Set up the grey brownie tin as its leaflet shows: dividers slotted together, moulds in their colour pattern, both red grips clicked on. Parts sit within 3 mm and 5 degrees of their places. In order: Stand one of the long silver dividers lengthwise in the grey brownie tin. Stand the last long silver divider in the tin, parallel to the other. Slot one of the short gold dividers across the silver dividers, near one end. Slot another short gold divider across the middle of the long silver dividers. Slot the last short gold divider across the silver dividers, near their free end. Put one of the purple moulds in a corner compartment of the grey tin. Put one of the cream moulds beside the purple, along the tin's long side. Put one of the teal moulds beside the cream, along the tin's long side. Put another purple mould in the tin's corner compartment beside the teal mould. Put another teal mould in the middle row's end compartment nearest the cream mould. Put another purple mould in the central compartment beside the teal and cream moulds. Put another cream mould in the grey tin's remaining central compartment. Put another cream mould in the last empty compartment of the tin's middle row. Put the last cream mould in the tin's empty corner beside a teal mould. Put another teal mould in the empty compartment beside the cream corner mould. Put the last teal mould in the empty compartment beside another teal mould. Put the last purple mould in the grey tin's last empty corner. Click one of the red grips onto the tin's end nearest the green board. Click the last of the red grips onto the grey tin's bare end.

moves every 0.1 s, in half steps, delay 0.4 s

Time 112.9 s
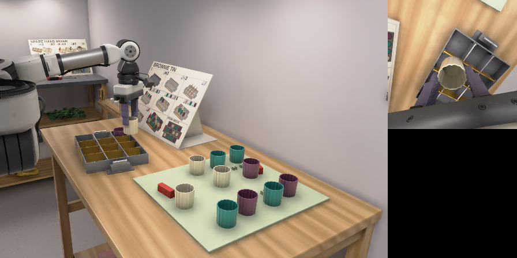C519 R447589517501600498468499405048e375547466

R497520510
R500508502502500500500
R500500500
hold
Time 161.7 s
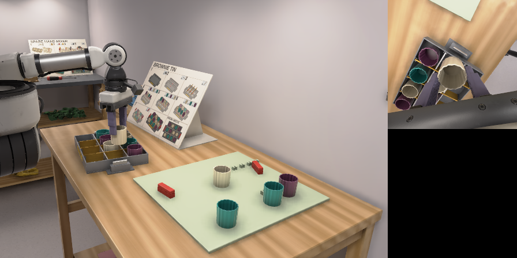C519 R441591494501600500468500405048e360546456

hold
R500500500
hold
R500508500
R500522500
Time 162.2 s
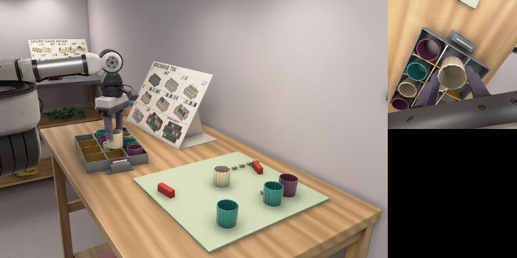C519 R439595496500600500468500405048e359547456

R500536500
R500546500
R500548500
R498542500
R500532500
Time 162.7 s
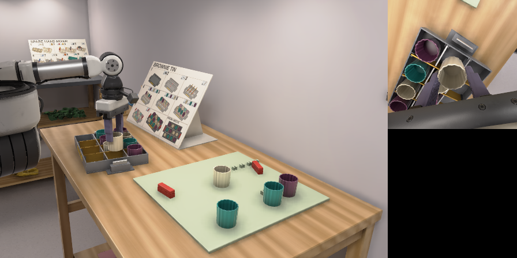C519 R439601496500600500468500405048e359549456

R500524500
R500516500500502502511
hold
R500502500500500500500
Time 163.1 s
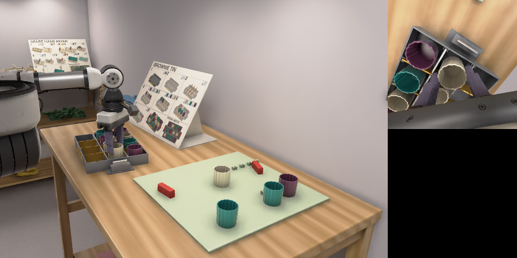C519 R439608496500600500468500405048e359554456

hold
hold
hold
hold
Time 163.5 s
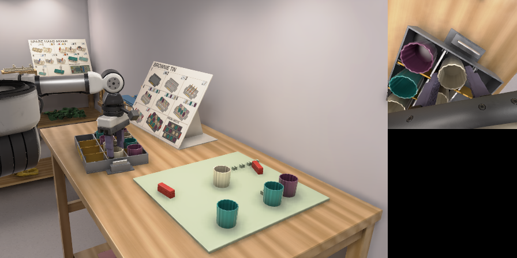C519 R439610496500600500467500406060e359555456

hold
R500480500
R506458497
R527440489
R554440479500502500500
R581458470500504500500
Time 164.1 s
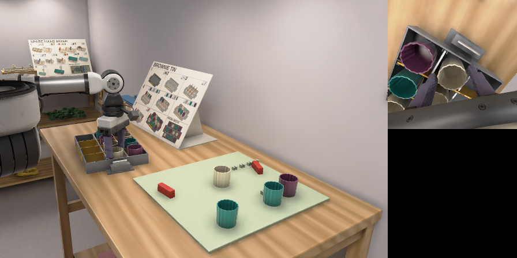C519 R439609496500600500467500405059e359554456

R594480462500504500500
R602494459500506500500
R602498459500506500503
R602500459
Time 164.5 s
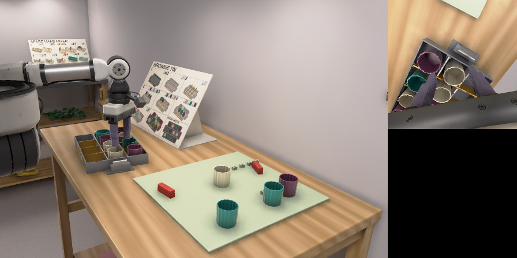C519 R450598492500600500466500406059e366547461

R600500460500504500500
R602500459500504498500
R602500459500504498500
R602502459500506500500
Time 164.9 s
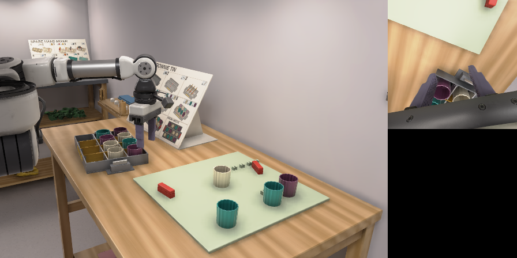C519 R471597483500600500463500407062e383545469

R600500460
R600500460500504498500
R598502462500504498500
R594508464502504498500
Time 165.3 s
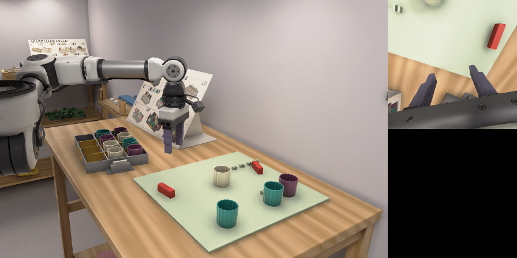C519 R493597475499600500460500409062e403543475

R586516465502504498500
R559524475
R533528488500502500500
R514518496
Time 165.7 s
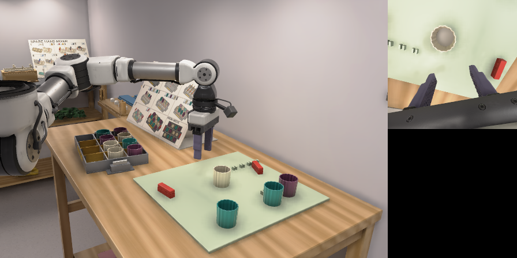C519 R514598467500600500457500410062e424543475

hold
hold
hold
R500516500
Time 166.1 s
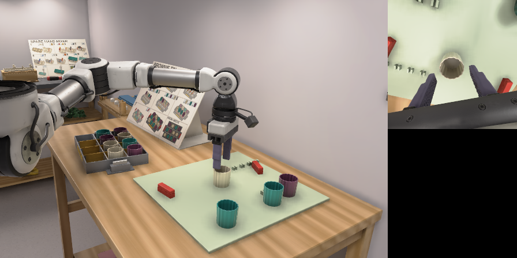C519 R523603463500600500456500410062e434545474

R500532500
R500534500
R502524500500500500480
R500514500
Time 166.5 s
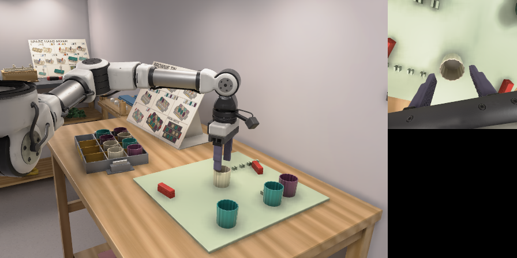C519 R523604463500600500456500410062e433546474

R500508500
hold
hold
hold
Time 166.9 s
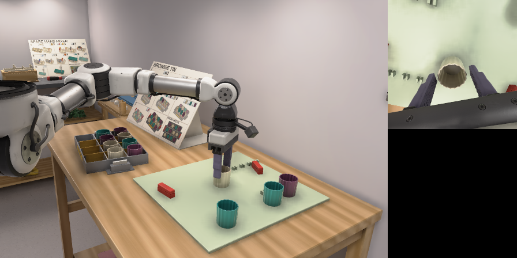C519 R523609463500600500456500410053e434549475

hold
R500480500
R500456500
R500434500
R496428502
R479428513
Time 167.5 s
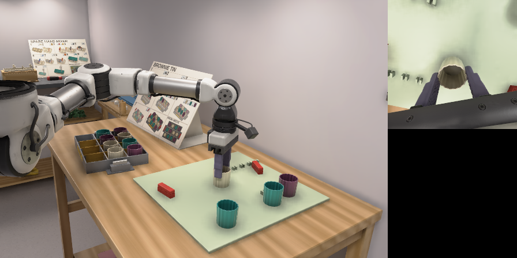C519 R523608463500600500456500410048e434548475

R459438525500498500500
R434458540e432490506
R415478549500498500500
R406492554500496500500
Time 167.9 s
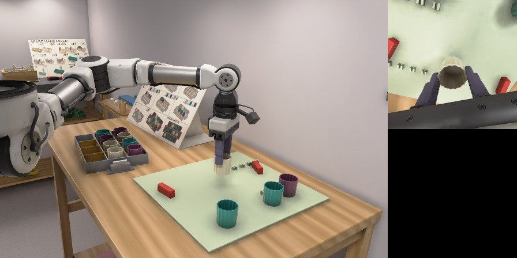C519 R522596463500600500456500410048e432541474

R404498556
R402500556498498502500
R402500556498496502500
R402500558
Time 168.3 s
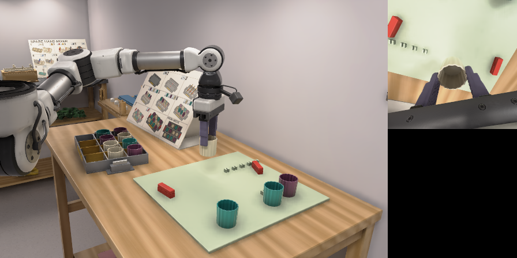C519 R507588472501600500457501410048e415540475

R402500558500496500500
R402500556
R402500556500496502500
R402500556
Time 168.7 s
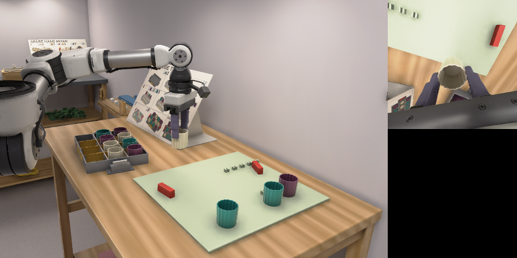C519 R486588484500600500459500409048e395541473

R402500556500498500500
R402500558500496500500
R402500558
R402500556502496502500
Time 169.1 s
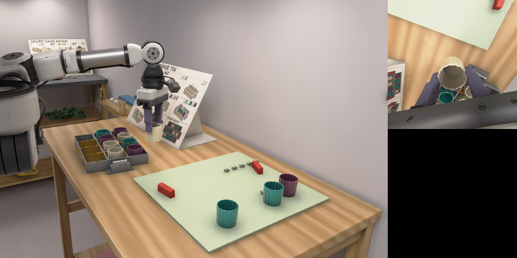C519 R465588496500600500462500408048e379543467

R402500556
R402498556
R402500558500496500500
R402502558
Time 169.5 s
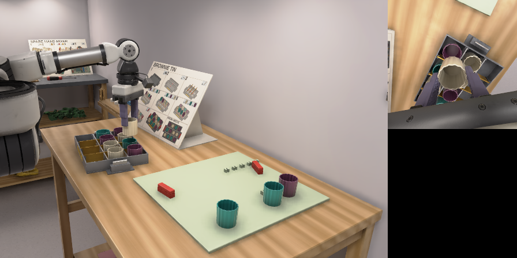C519 R445588508500600500463500407048e368545461

R404504556500496502500
R412512551
R423522546502498502500
R447530531
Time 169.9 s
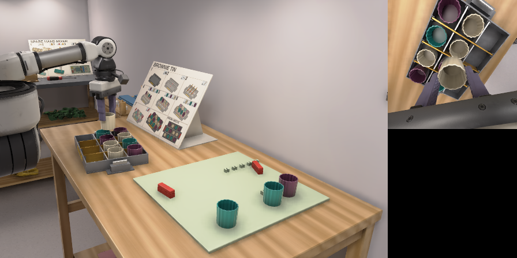C519 R424588520500600500466500406048e361546457

R472532516500498500500
R491522505
hold
hold
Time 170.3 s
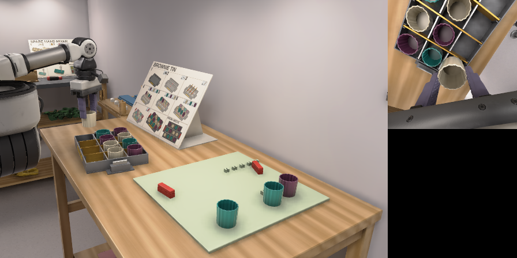C519 R406591531500600500468500405048e359548455

hold
R500516500
R500532498
R500544498
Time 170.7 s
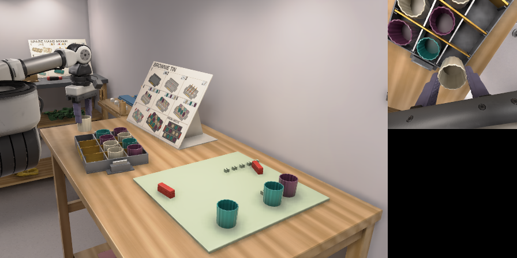C519 R404595532500600500468500405048e358550455

R502548498
R502546498
R500540500
R500530500
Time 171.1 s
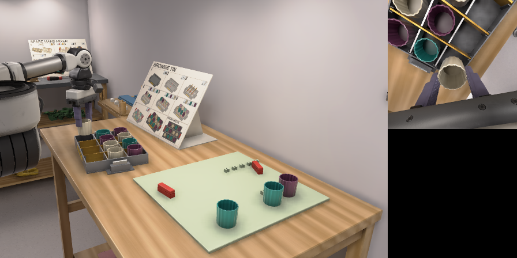C519 R404601532500600500468500405048e358553455

R502520500502500500511
R500510500
hold
hold
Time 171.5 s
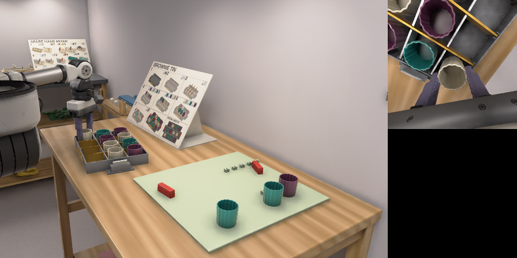C519 R404609531500600500468500405048e357557455

hold
hold
R500478500e502494502
R503454496e502486502
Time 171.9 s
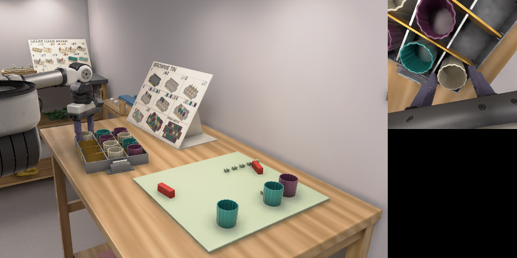C519 R404611531500600501468501405059e357558455

R523438477
R545438456
R565458438498498500500
R576480426498496500500
R581494422
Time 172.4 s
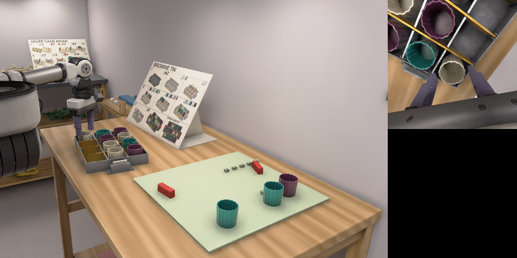C519 R406603530500600501468501405059e357555455

R581500420500498500503
R581502420498498498500
R581500420498496498500
R581500420
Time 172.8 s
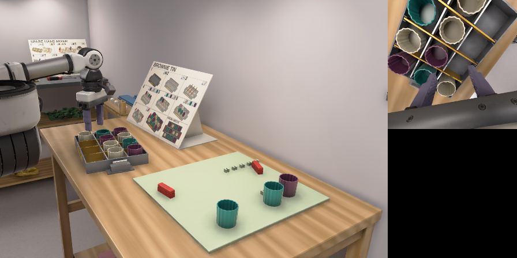C519 R421597515499600501470501405059e356551454

R583500419
R583500421500498500500
R583500419498496498500
R581500420
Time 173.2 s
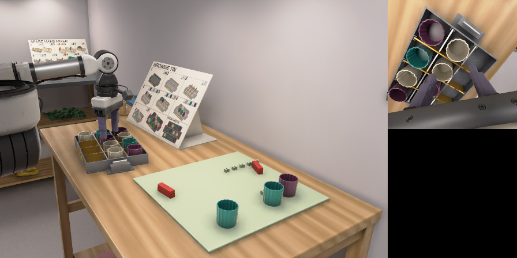C519 R438597498499600501472500404062e359550456

R579500420
R581500420500498500500
R581500422500496500500
R581500422
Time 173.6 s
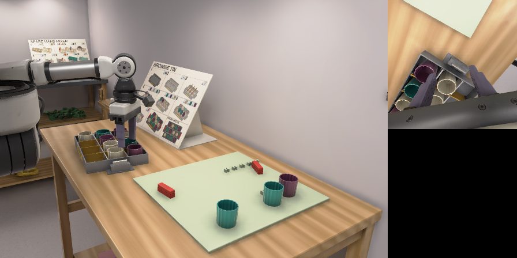C519 R455597481500600500474500404062e368547462

R581500420498498498500
R581500420500498498500
R579500422500498500500
R581500422500498500500
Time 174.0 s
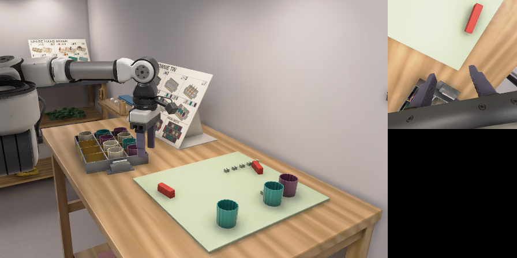C519 R473597464499600501475500403062e383544469

R581500422500496498500
R581500420
R581500420e611496499
R579502422498498500500
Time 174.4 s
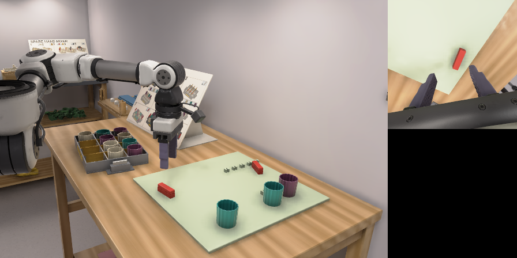C519 R490597447499600501477500403062e404540474

R579504424498496500503
R576508426
R566514433500498498500
R547526454
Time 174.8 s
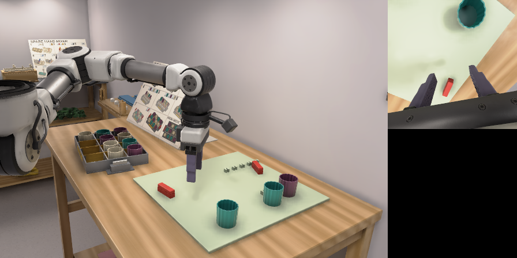C519 R507597430500600500479500402062e428538474

R527530475
R511522491
hold
hold
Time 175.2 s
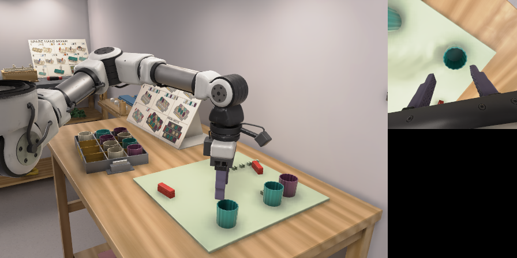C519 R521600417500600500481500402065e447538469

hold
hold
hold
R500514500
R500528500
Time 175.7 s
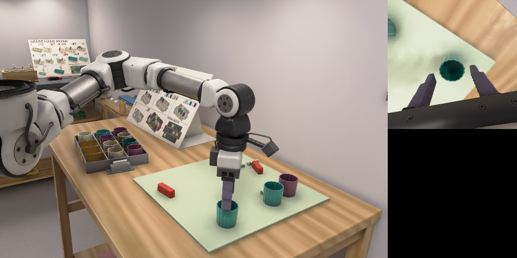C519 R522603416500600500481500402065e449539468

R500532500
R500524500502500500478
R500514500
R500506500
hold
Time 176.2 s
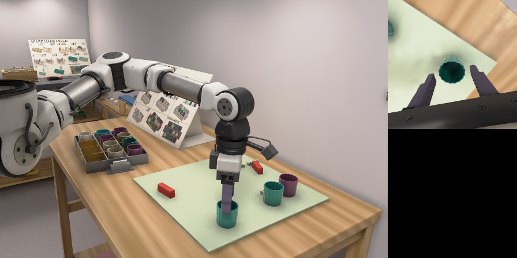C519 R522607416500600499481500402065e450541469

R500502500
hold
hold
hold
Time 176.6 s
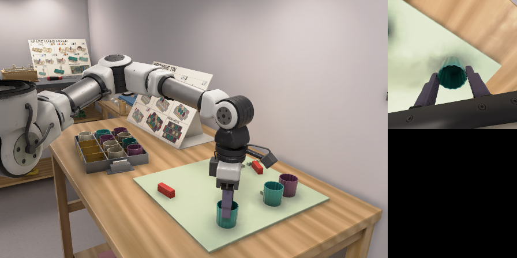C519 R522609416500600500481500402049e450542469

hold
R500480500
R500456500
R500436502
R497428504
R482430516
R464438535500502500500
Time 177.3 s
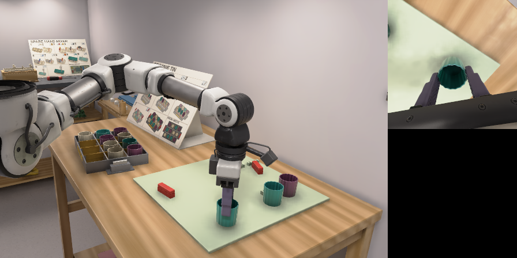C519 R522605416500600500481500402048e450540468

R442458553
R427478565498502500500
R420492572498502502500
R417498577500504502500e391520517
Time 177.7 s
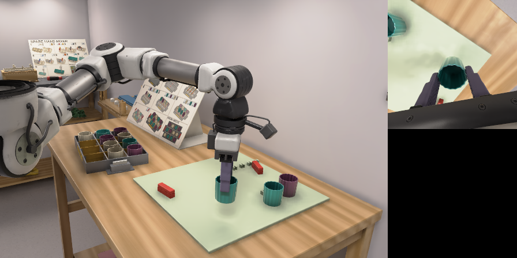C519 R519591419501600500480500402048e443533469

R417500577e391524511
R417500577500502500500
R417500577500502500500
R417502577500504502500
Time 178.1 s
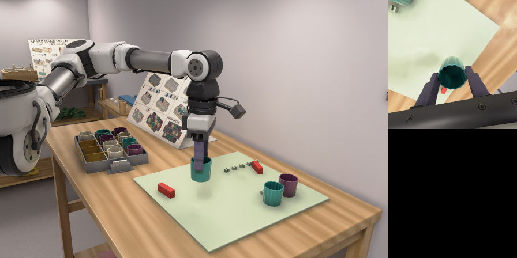C519 R502588434501600500478500402048e421535473

R417500577
R417500577500502502500
R415500577500502500500
R417500577500504500500
